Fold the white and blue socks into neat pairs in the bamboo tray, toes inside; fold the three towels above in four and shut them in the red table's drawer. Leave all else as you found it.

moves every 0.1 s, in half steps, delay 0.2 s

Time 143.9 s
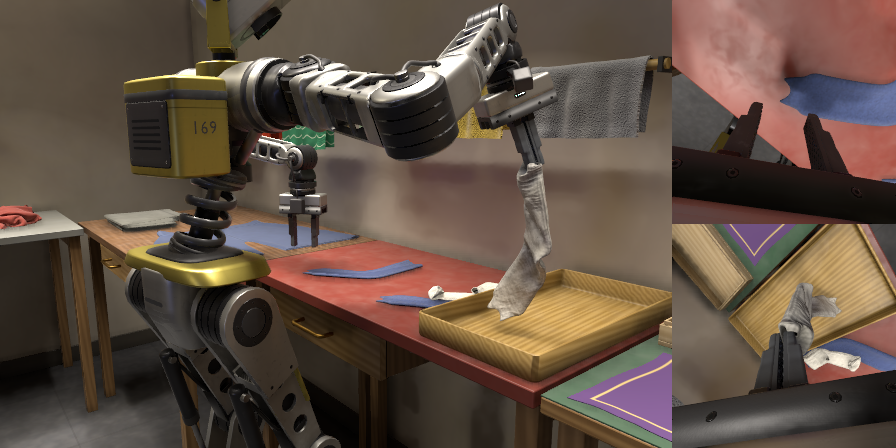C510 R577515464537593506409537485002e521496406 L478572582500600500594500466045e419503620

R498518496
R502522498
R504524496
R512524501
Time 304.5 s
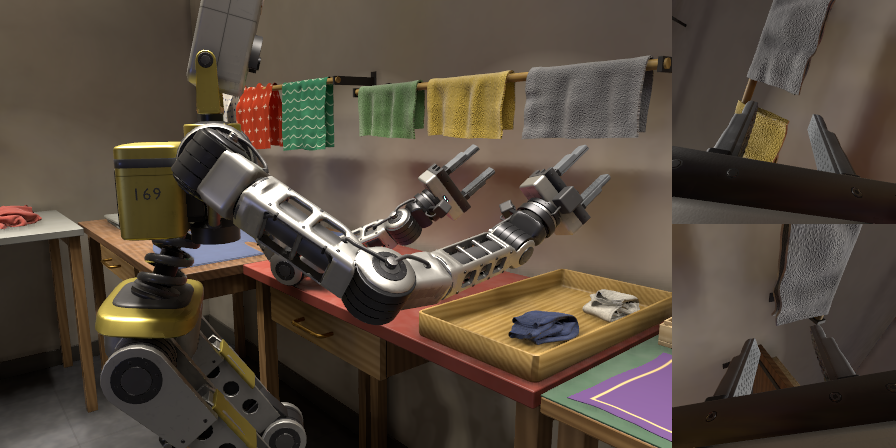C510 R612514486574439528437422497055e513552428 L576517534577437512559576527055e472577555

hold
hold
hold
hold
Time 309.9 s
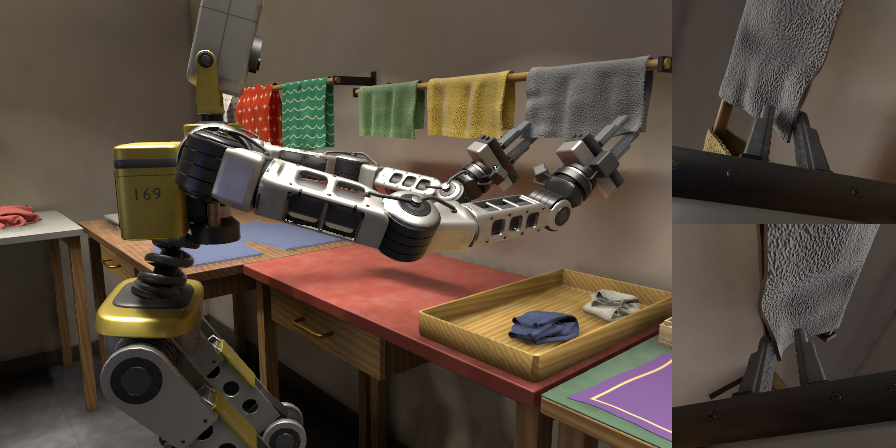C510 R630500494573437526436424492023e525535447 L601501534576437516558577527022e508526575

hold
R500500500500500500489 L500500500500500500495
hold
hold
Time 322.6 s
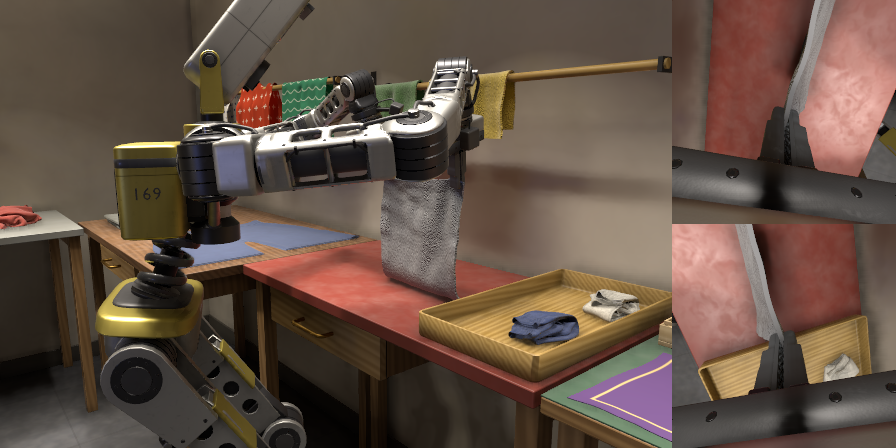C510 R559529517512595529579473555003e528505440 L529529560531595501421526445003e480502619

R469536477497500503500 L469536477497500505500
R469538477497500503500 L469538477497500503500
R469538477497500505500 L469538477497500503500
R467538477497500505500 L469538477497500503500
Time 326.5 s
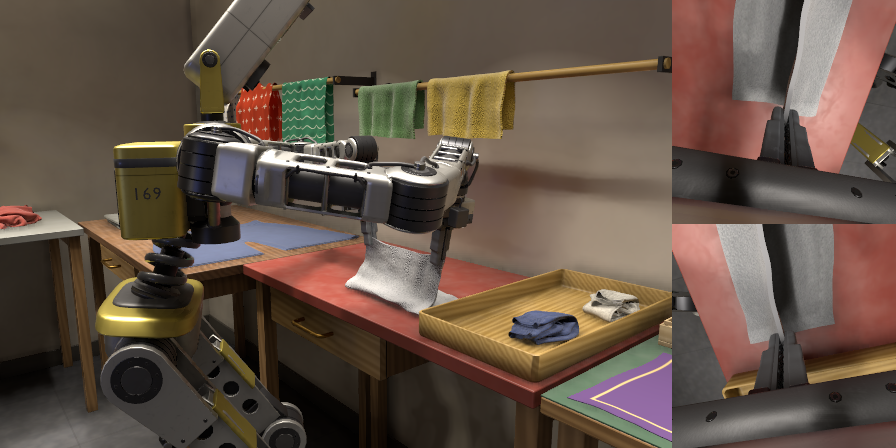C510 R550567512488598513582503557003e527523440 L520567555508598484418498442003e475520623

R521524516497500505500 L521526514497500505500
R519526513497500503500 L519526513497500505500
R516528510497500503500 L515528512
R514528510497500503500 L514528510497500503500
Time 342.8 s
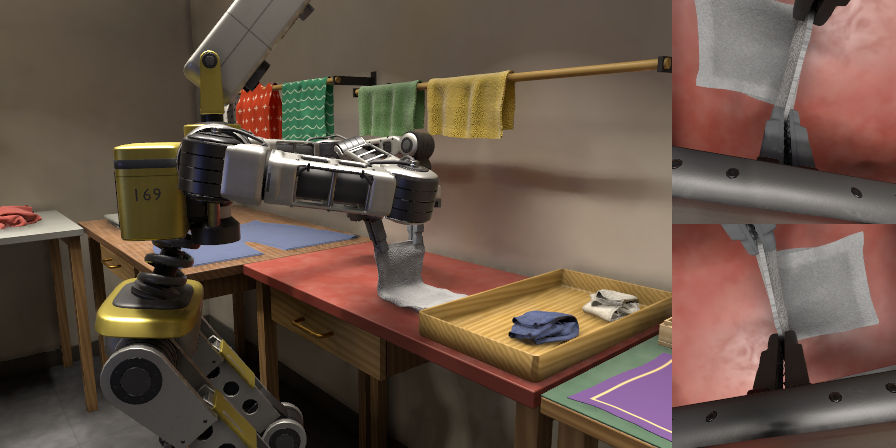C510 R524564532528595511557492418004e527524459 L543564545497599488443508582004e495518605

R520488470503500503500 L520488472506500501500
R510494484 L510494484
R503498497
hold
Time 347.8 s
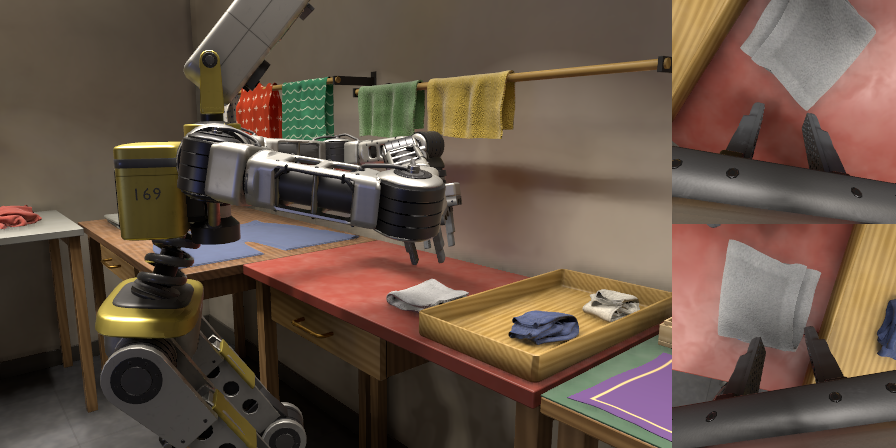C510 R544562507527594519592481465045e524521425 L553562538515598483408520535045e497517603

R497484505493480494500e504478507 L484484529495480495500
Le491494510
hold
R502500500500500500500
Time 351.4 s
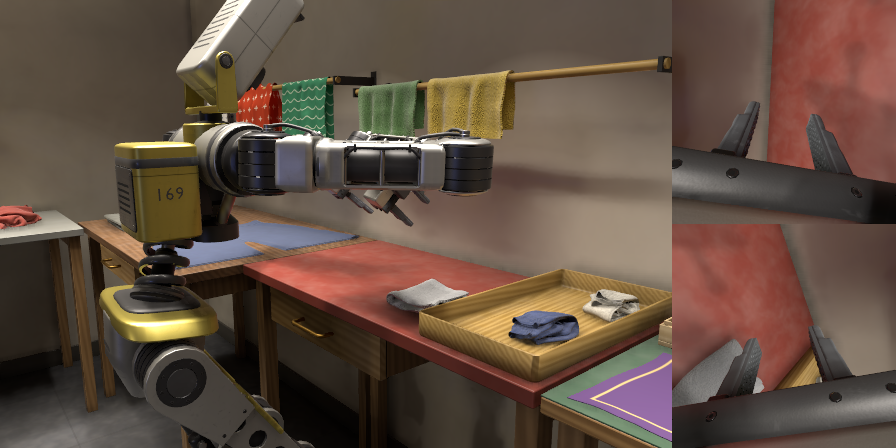C510 R545544542563561549556421525051e547513453 L526544585578561517444579475051e434520628

R533478500516496472500 L524478498515496471500
R533478500516496472500e494506472 L526476500516494469500e518512493
R531478499516496469500e494506472 L523478500516494469500e517516491
R531476499516496469500 L523476500518496471503
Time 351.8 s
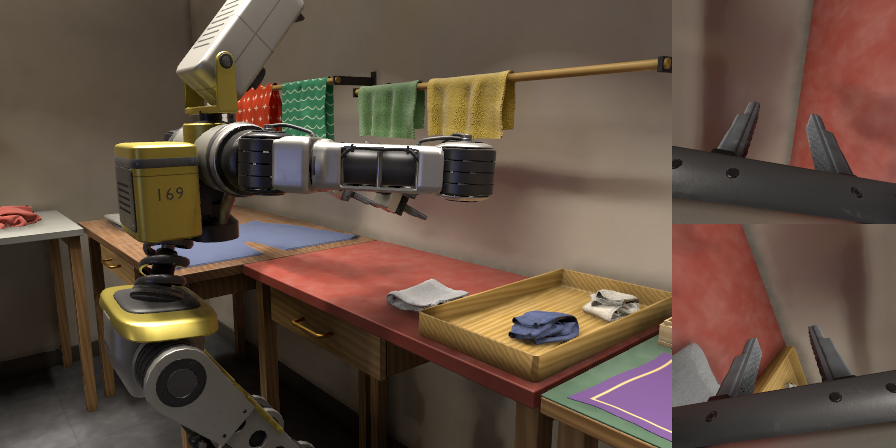C510 R552539542572540557537409517051e546515446 L530540584588540525463591482051e437524626

R531476499518496471500 L522476497518496471500
R531478499516496472503 L522476497516496469500
R530476498516496469500 L521476496515496471500
R528476496516496469500 L520476498515496471500
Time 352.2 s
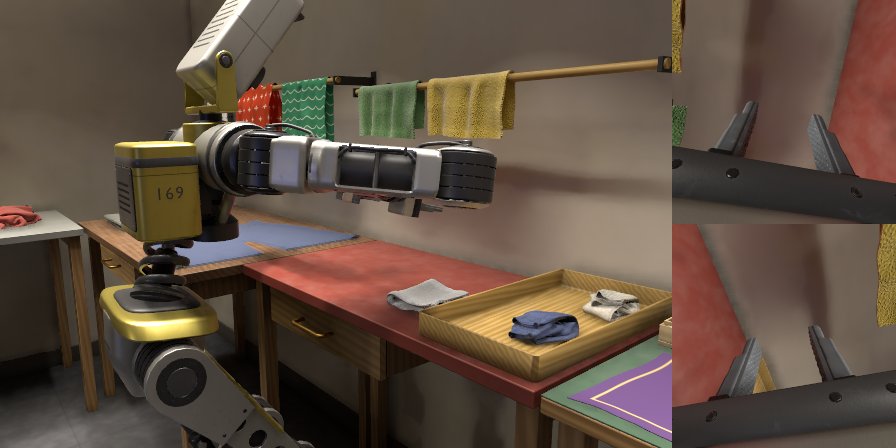C510 R558534541577516562516401506051e544518441 L535534584593517532485599493054e441529624

R528476496516496469500 L520476497518496471500
R530476498516496472500 L520476498518496471500
R528476496516494472500 L518478496516494469500e521516486
R526476495516494469500 L518476496516496469500e525508484
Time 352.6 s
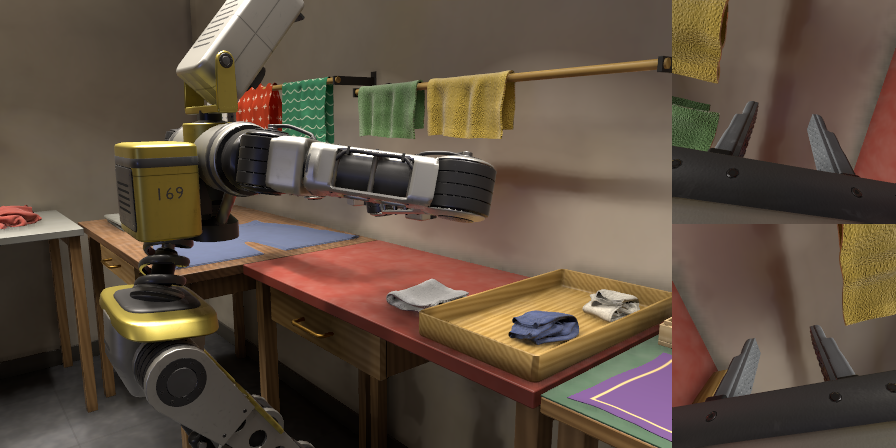C510 R565529541576492565493400495054e543521437 L539529583593492535506600505054e444533621

R524476498516496472500 L517472501516496472500
R522472502517496475500 L515470507517496475500
R522470502517496475500e503504510 L514472508516496477500
R520472500517498475500e506498512 L513470510516498477500
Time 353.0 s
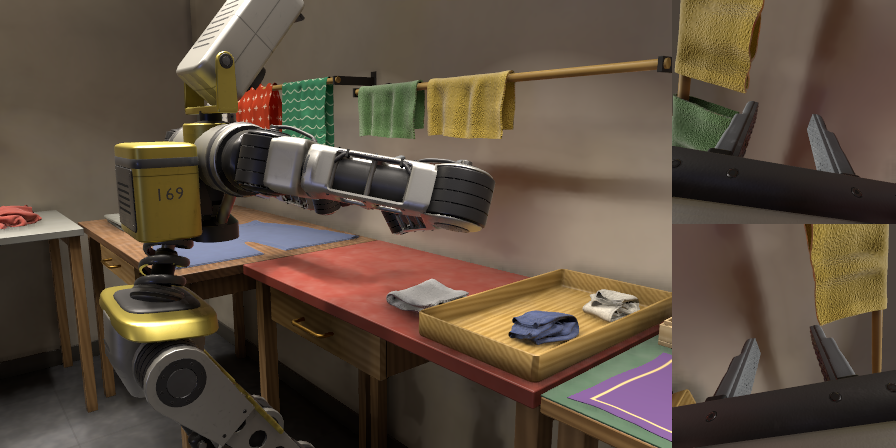C510 R570524540569469565474405483054e542523436 L543524583588469536527595517054e449535618

R520472500517498475500e505504514 L513468510517498475500
R520472500516496477500e503508515 L511470509517496475500
R520474500516496477500e505506516 L512472507516496477500
R518474499516496477500 L511474509514496478500
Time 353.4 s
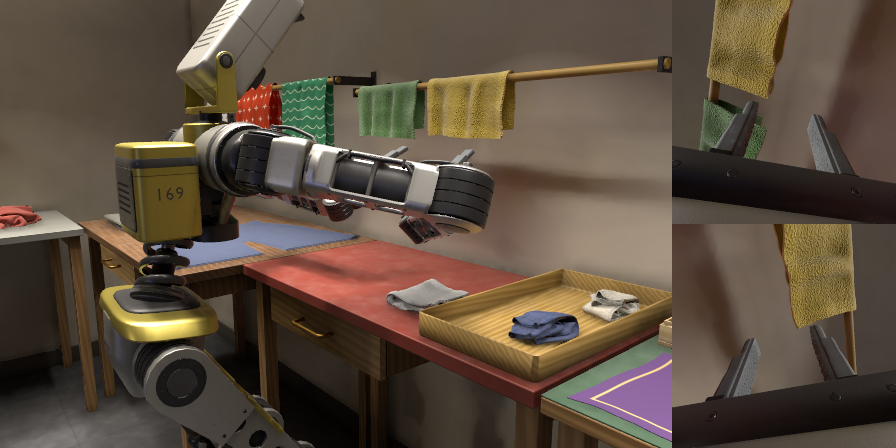C510 R575518541560449562457414471054e543524438 L546517585580449533543586529054e451534616

R511484499509498485500 L506482505511498486500
R503494500504500495500
hold
R500500500
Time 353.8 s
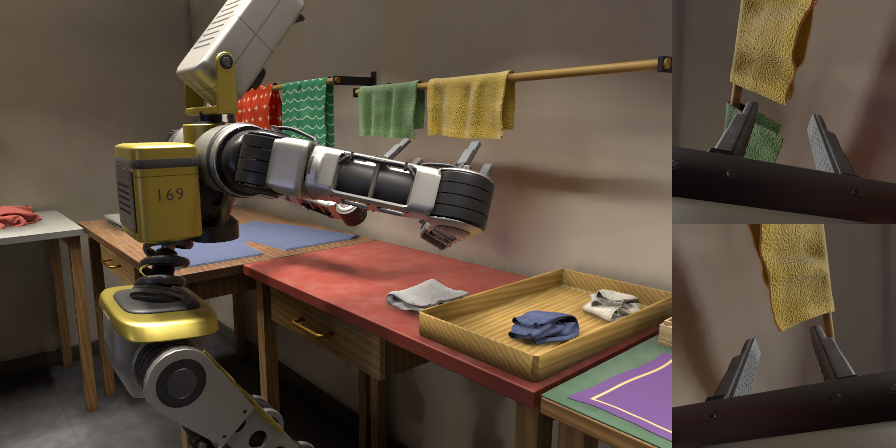C510 R578514541551437558447424463054e543525441 L548513586571436529553576538054e453534615

hold
hold
E494494
E479479
E466466
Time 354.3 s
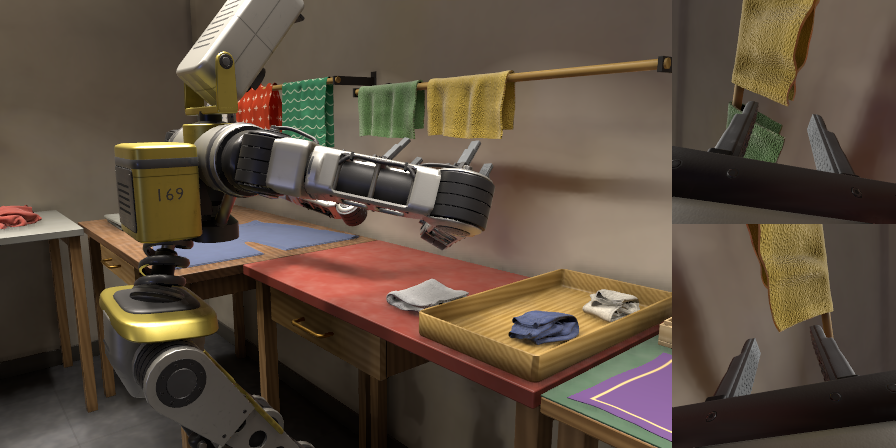C510 R578514541551437558448423463054e543525441 L548513586572437529552576538054e453534615

E467467
hold
hold
hold
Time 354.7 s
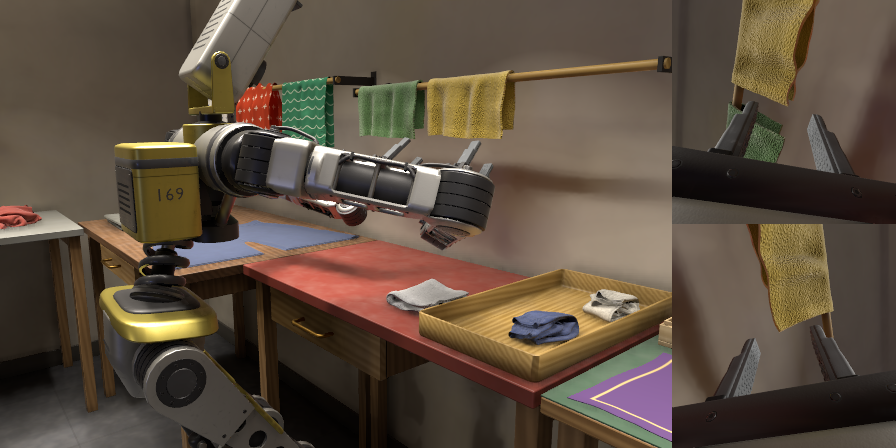C510 R578514541551437558448423463054e543525441 L548513586572437529552576538054e453534615

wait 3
R502498501 L502498501
R512486511 L511486504
R524474523 L522474506498500499500
R530468529 L527468506
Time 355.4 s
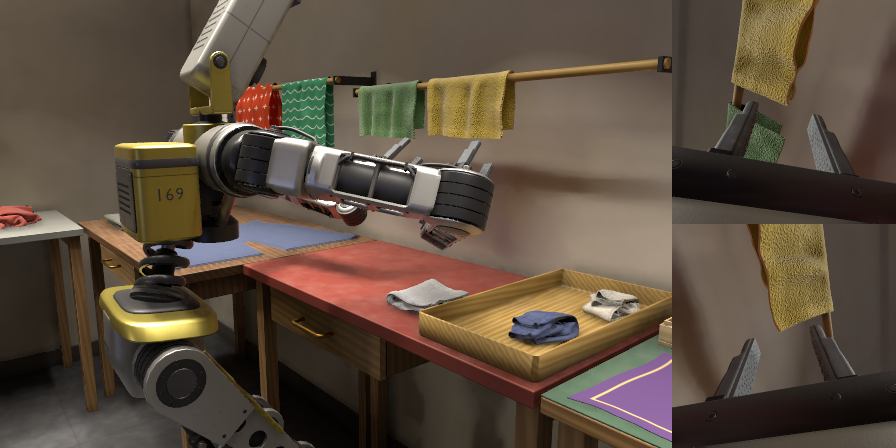C510 R578513541551437558448423463054e544525442 L548512587572437529552576538054e454534615

R528468528 L527468506
R522472522 L523472508
R517480519 L521478507
R514482515 L521484507
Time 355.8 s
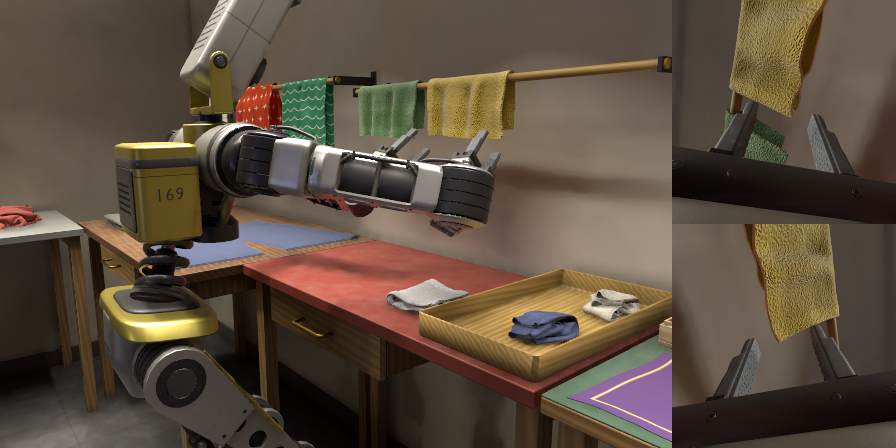C510 R584507547551436558447424463054e545523446 L553506588571436530553576537054e457531614

R514482515 L518484508
R514484515 L518484508e508482498
R512486516 L517484507
R507490508 L511490504
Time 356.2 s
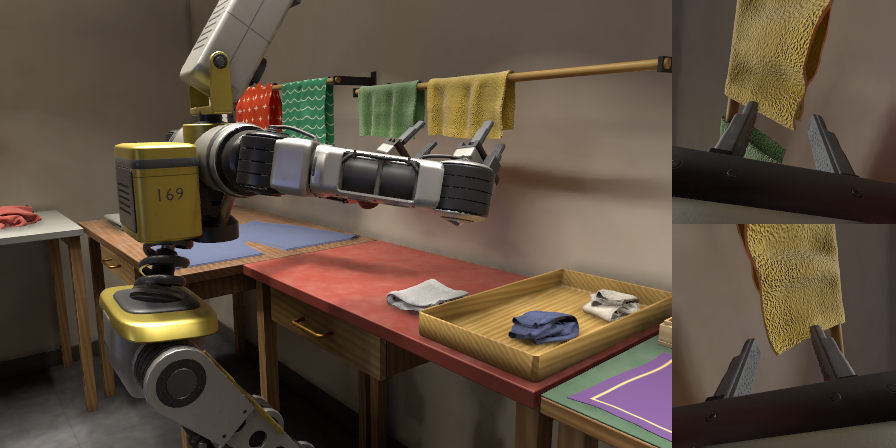C510 R587503550551436558447424463054e546521449 L558502590571436530553577537054e459528613

hold
hold
R500500500500500500490 L500500500500500500490
hold
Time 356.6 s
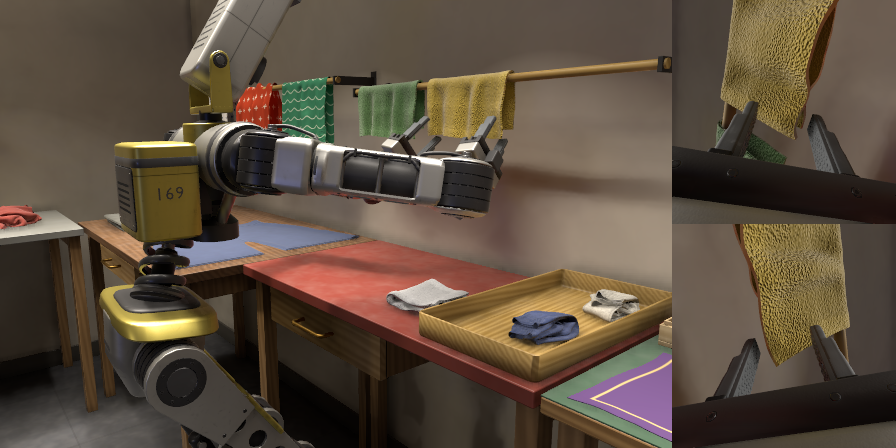C510 R588501552551437558448423463054e546521450 L560500591571436530553576537054e460527613

hold
hold
R500500500500500500489 L500500500500500500489
hold
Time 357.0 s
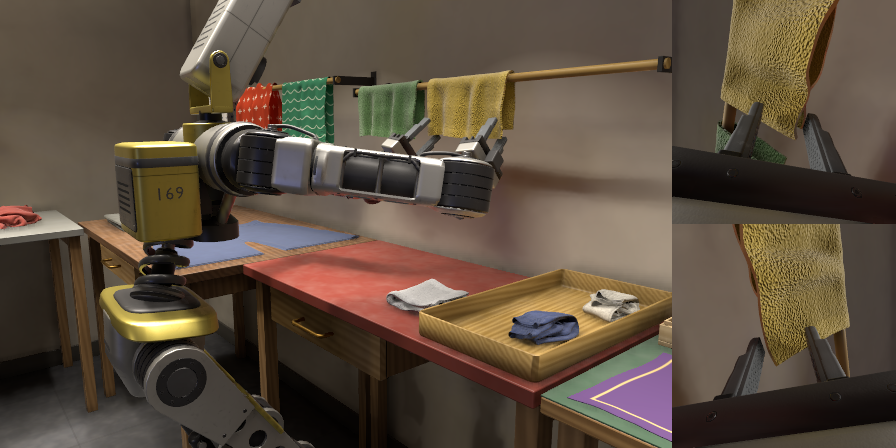C510 R588501552551437558448423463044e546521451 L560500591571436530553576537044e460527613

R500500500500500500489 L500500500500500500490
hold
hold
L500500500500500500497
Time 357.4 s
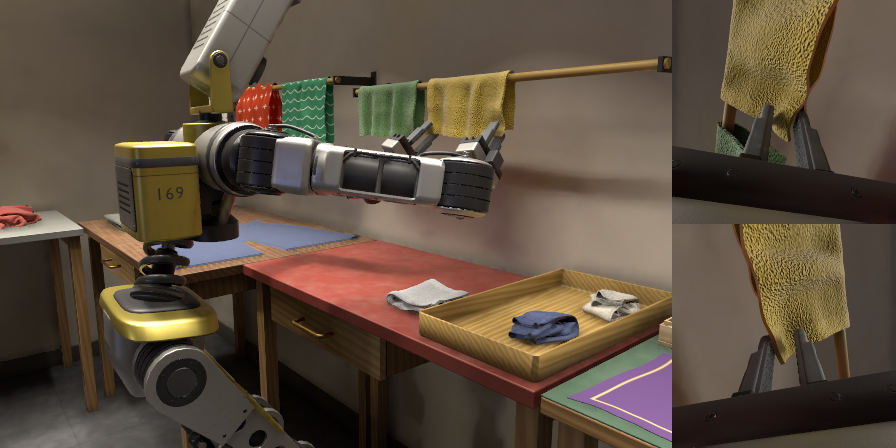C510 R588501552551437558448423463022e546521451 L560500591571436530553576537023e460527613

hold
hold
R500500500500500500489 L500500500500500500491
hold
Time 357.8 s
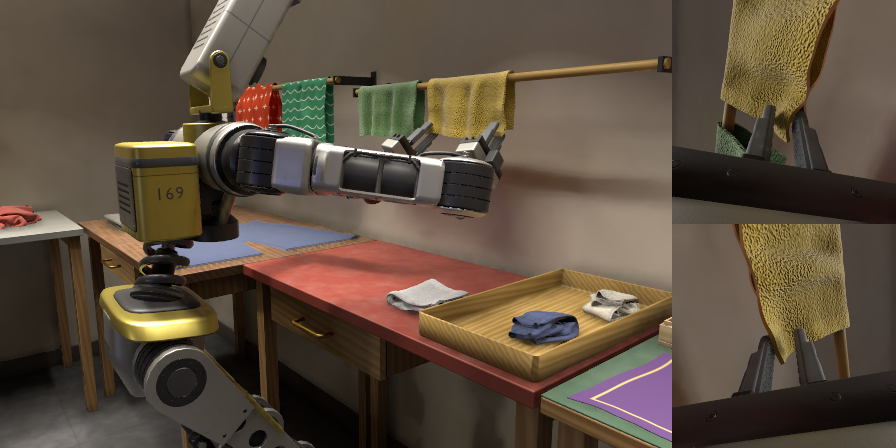C510 R588501552551437558448423463022e546521451 L560500591571436530553576537020e460527613

hold
hold
R500500500500500500489 L500500500500500500495
L500500500500500500495
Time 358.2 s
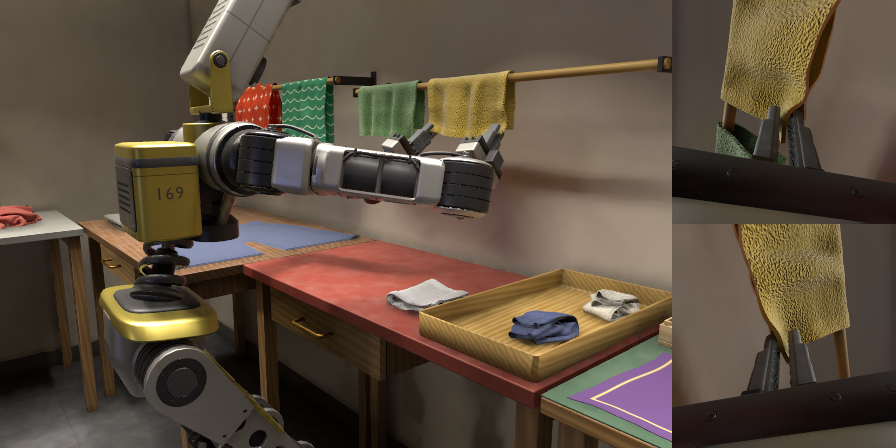C510 R588501552551437558448423463011e546521451 L560500591571436530553576537011e460527613

hold
hold
hold
hold
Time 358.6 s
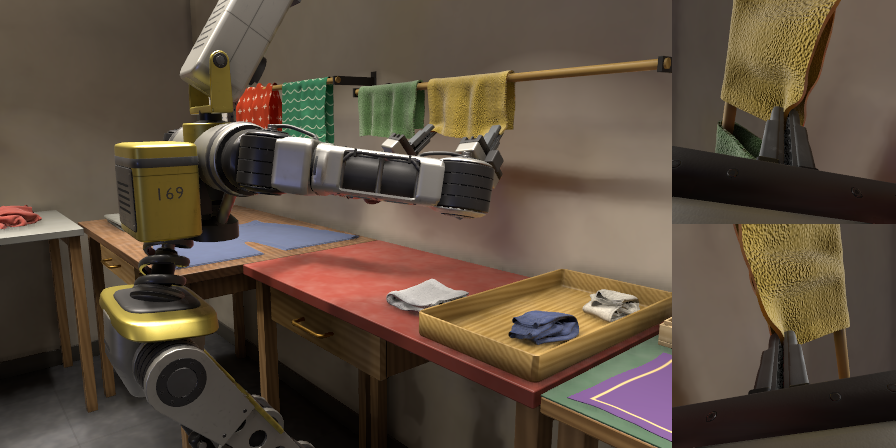C510 R588501552551437558448423463003e546521451 L560500591571436530553576537003e460527613

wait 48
R485496489493500508500 L484498491495500509500
R471494479487500518500 L470496480487500518500
R460490473485500522500e490472448 L461492475485500522500
R462492474485500522500 L463494476485500522500
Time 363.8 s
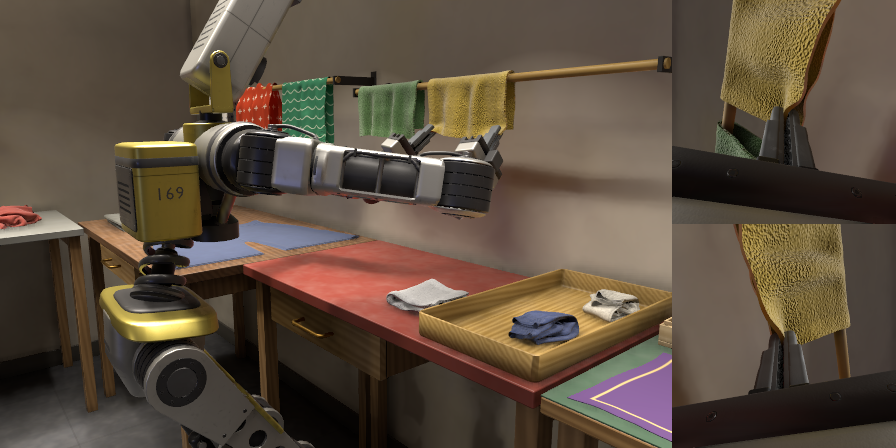C510 R587501550554441560451420465003e546519446 L558500589574440531549580535003e458527614

R462492474485500522500 L465494477485500522500
R462492474485500522500 L464494475485500519500
R461492475484500521500 L464494475485500519500e500484504
R461494475484500521500 L463496476485500522500
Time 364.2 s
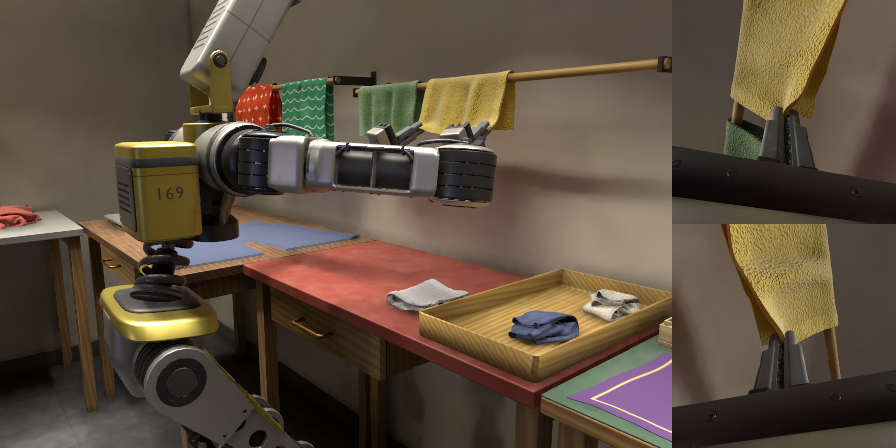C510 R578499544562457565465410474003e543514436 L550499584582457537536590525003e455525617

R460498477483500525500 L461498480483500525500
R459500479481500529500 L459502483480500528500
R460504482479500529500e486460476 L457502482479500529500
R458506481479500529500 L455502481479500529500
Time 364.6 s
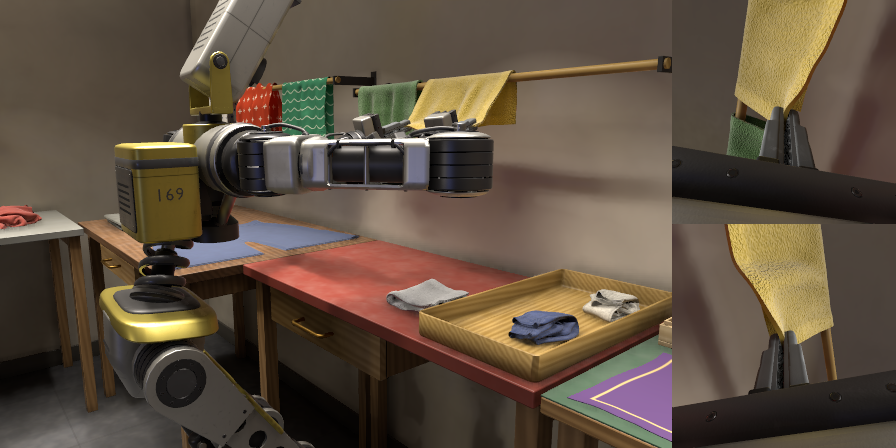C510 R570498539568476569480403486003e540508429 L541498579588476541520597514003e455522617

R457506482479500529500 L455504481479498529500
R457506482478500531500 L457506482479498529500
R456506480479500532500 L457504482479500529500
R455506479480500530500 L455504481479500529500e519476488
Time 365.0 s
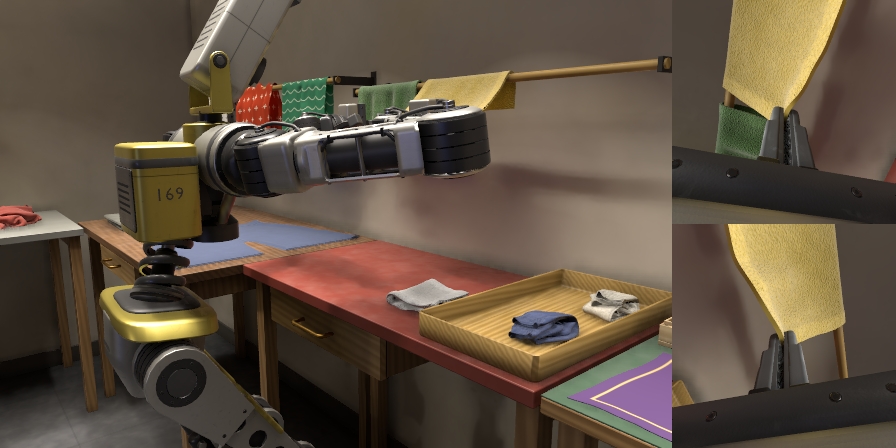C510 R560499535570501571501400501003e537501425 L531499575590502543498600498003e458518616

R454506480479500529500 L455504479480500530500e519464488
R458506485478500531500 L456506484481500529500e511462493
R471512502478500531500 L468512504480500528500
R483516522479500529500 L482516527479500529500
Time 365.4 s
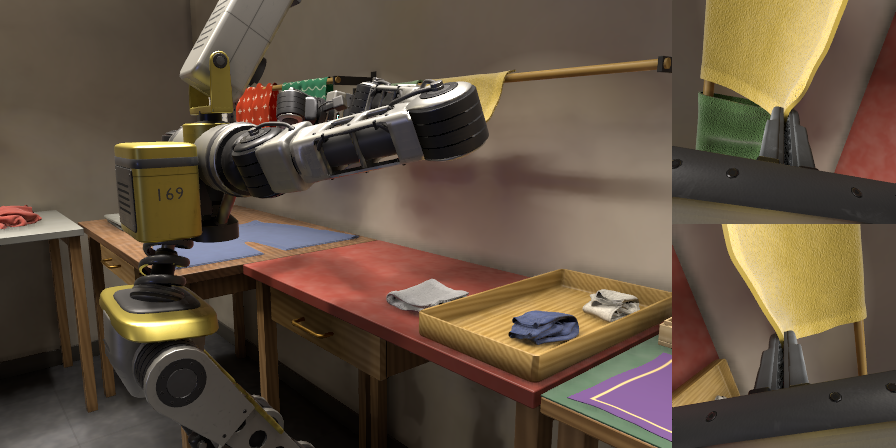C510 R551500531567527569522404516003e535494425 L522500571587528540477596484003e461512614

R490520533479500529500 L491520536480500530500
R490518533480500530500 L489518535481500529500
R491518532481500529500 L487518534480498528500
R491518532481500529500e506472550 L489518535480498528500e432436542
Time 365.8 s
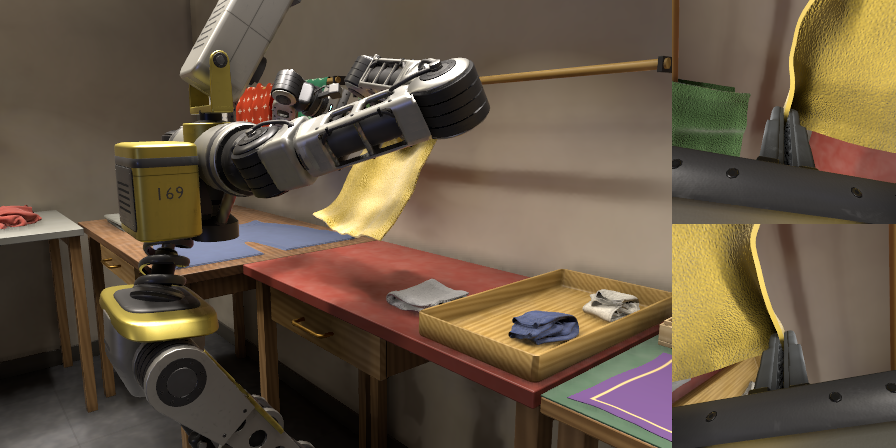C510 R547503535559551563542415530003e538487435 L518503576579551534457586471003e458514616

R495520534480500528500 L493520537481500526500e420428547
R495520536481500526500 L492518542481500526500e439458530
R499524538483500525500 L499524538481502526500e463486516
R502524538483500525500 L501522539482500524500e471488511
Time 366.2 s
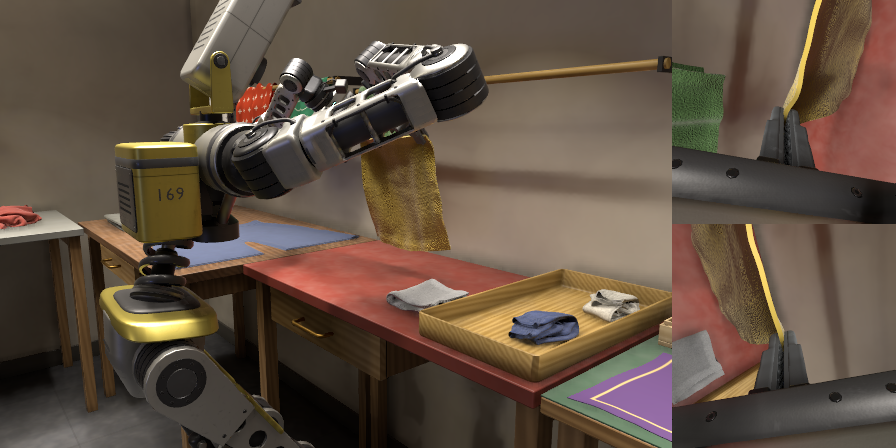C510 R545507542546570554558430541003e540482446 L515507584567570526442570459003e446505623

R500522537483500525500 L498522540482500524500e480494507
R498522536483500525500 L498520540483500525500e483492506
R498520536482500524500 L499520538483500525500e486488504
R499520534483500522500 L498518536484500523500e492494502
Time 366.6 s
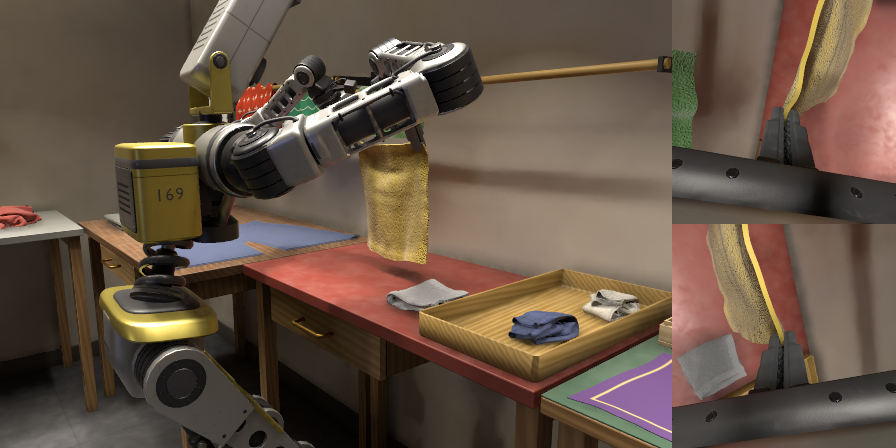C510 R545512550532584544570448549003e542481458 L515512592552584515430552451003e441503625

R499512522489500515500 L498512524489500515500e497500501
R501504507
hold
R500498500
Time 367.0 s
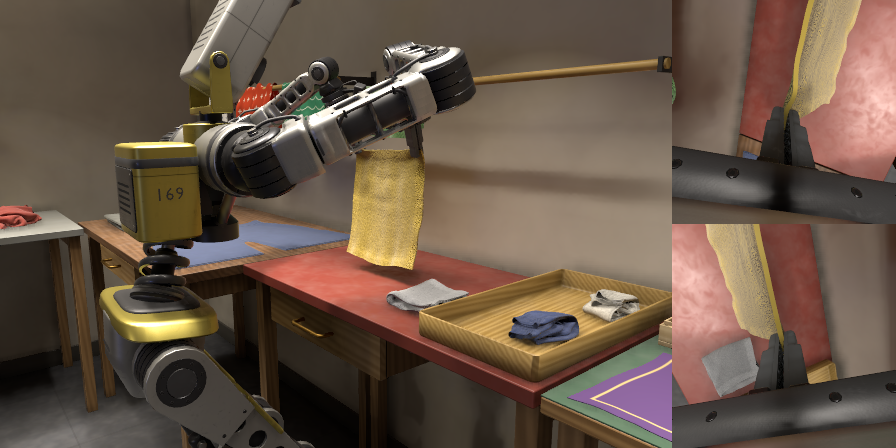C510 R545515556520591535576463554003e542481467 L515515599540591507424538447003e439502626

hold
hold
hold
hold
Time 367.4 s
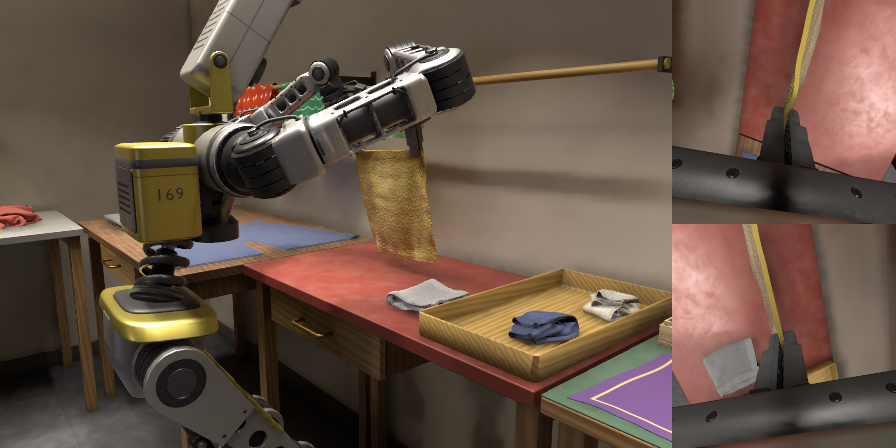C510 R545515556520591535576462554003e542481467 L515515598540591507424537447003e439502626

hold
hold
hold
hold
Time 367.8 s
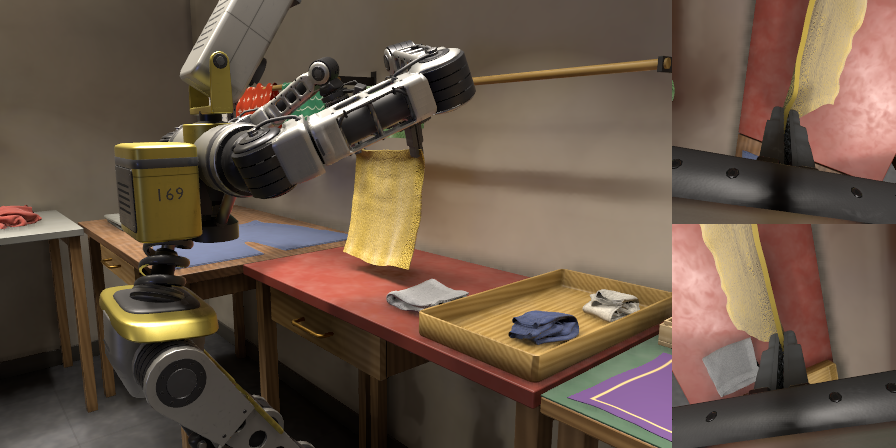C510 R545515556520591536576462553003e542481467 L515515598540591507424538447003e439502626

hold
hold
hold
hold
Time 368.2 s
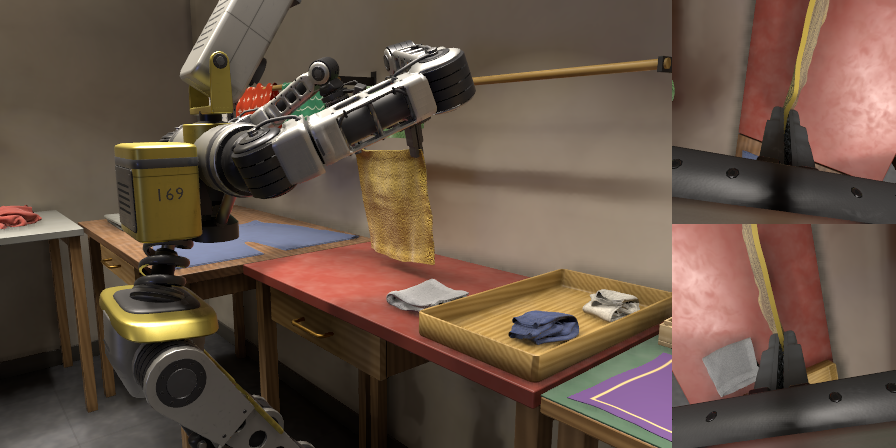C510 R545515556520591536576462553003e542481467 L515515598540591507424538447003e439502626

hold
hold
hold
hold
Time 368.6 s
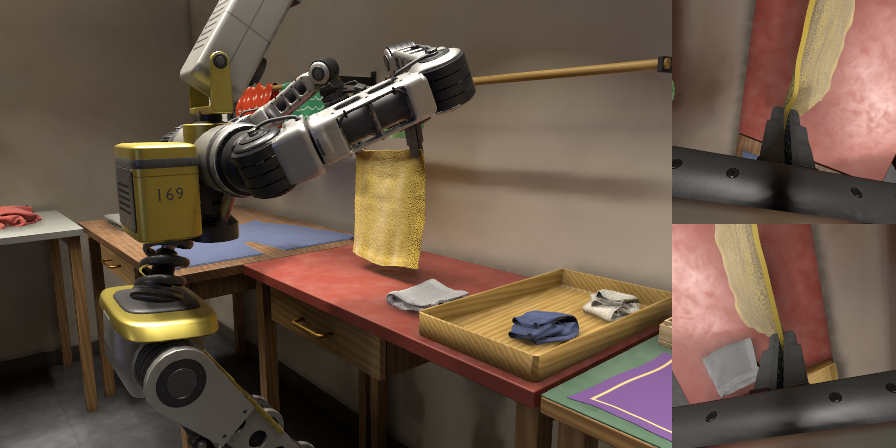C510 R545515556520591536576462553003e542481467 L515515598540591507424538447003e439502626

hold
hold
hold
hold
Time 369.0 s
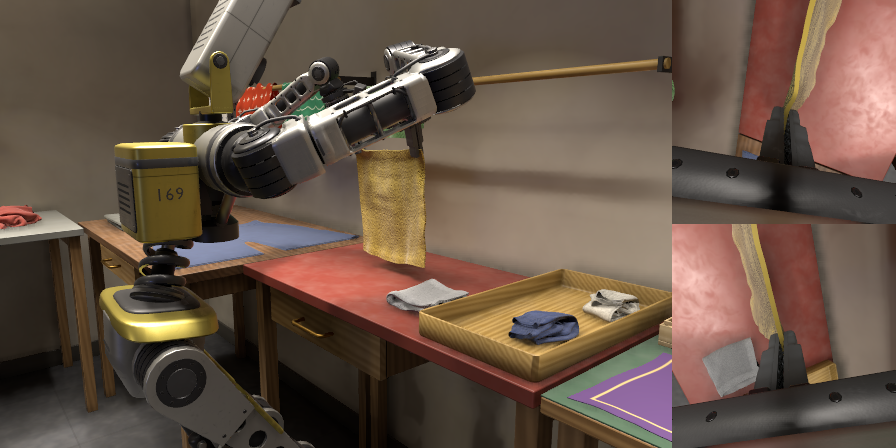C510 R545515556520591536576462553003e542481467 L515515598540591507424538447003e439502626

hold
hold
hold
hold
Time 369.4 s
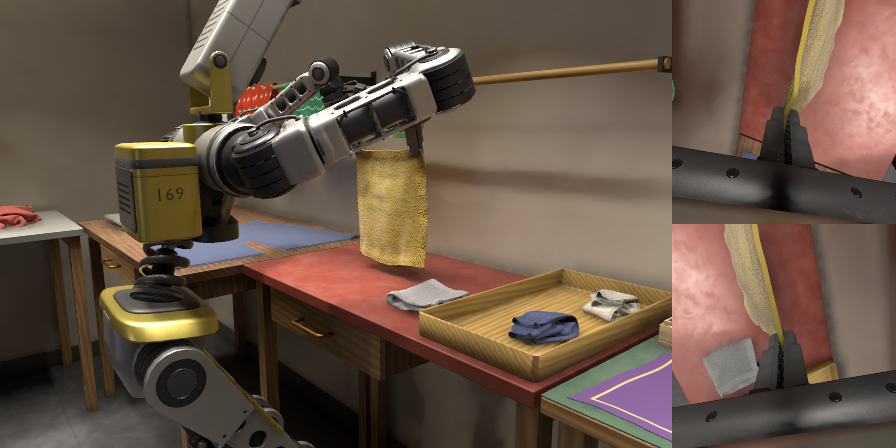C510 R545515556520591536576462553003e542481467 L515515598540591507424538447003e439502626

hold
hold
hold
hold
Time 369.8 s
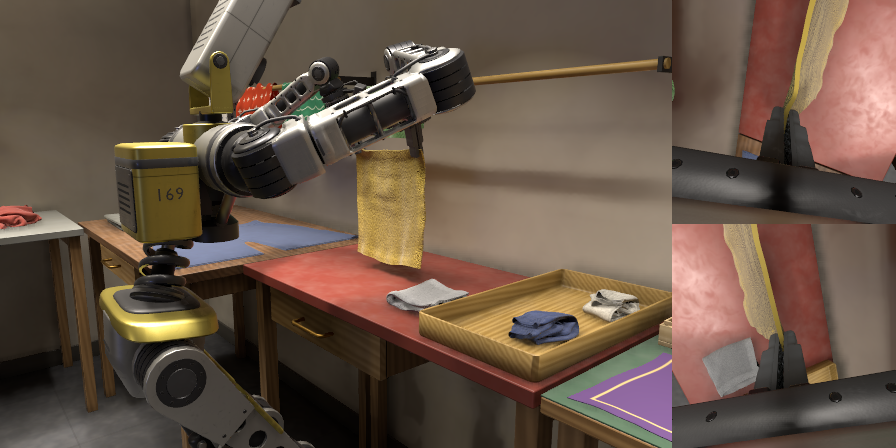C510 R545515556520591536576462553003e542481467 L515515598540591507424538447003e439502626

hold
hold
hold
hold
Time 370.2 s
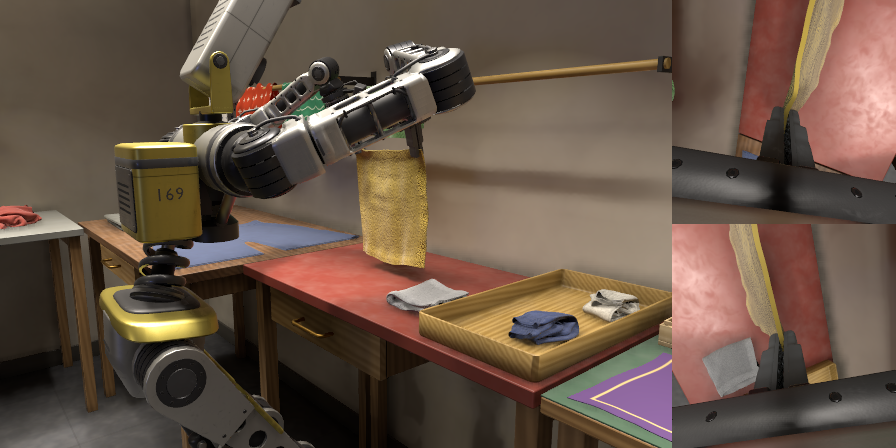C510 R545515556520591536576462553003e542481467 L515515598540591507424538447003e439502626

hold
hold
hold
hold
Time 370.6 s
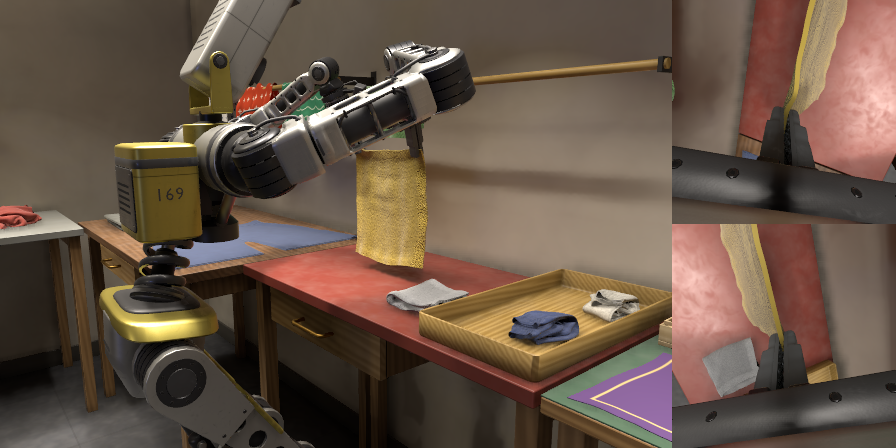C510 R545515556520591536576462553003e542481467 L515515598540591507424538447003e439502626

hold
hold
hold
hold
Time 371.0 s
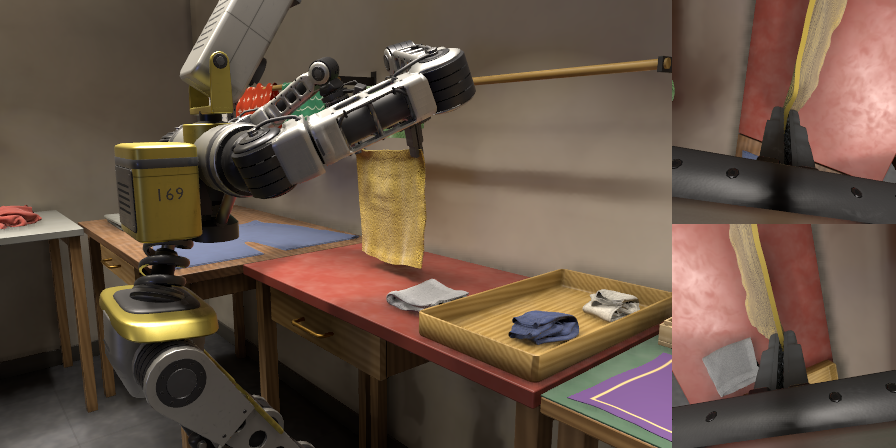C510 R545515556520591536576462553003e542481467 L515515598540591507424538447003e439502626

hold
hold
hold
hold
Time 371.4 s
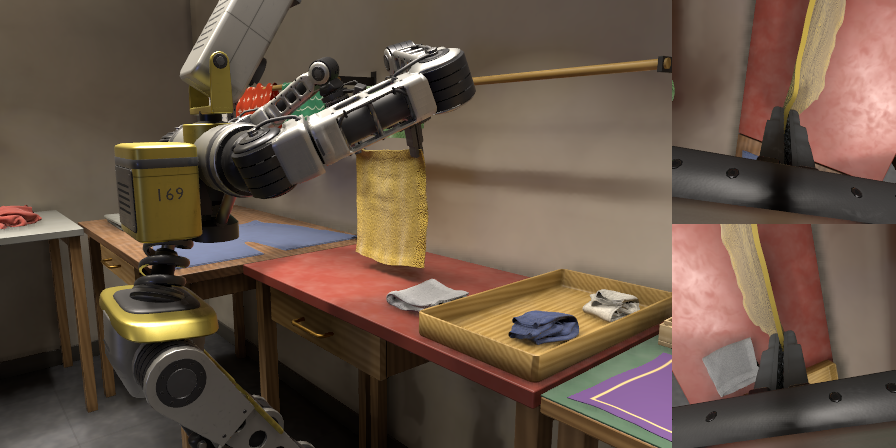C510 R545515556520591536576462553003e542481467 L515515598540591507424538447003e439502626

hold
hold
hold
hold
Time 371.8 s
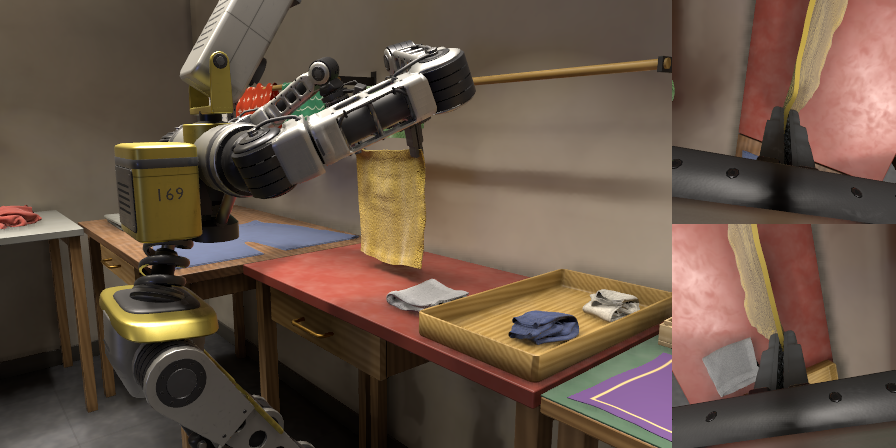C510 R545515556520591536576462553003e542481467 L515515598540591507424538447003e439502626

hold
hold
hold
R496516495498500503500 L495516497498500503500
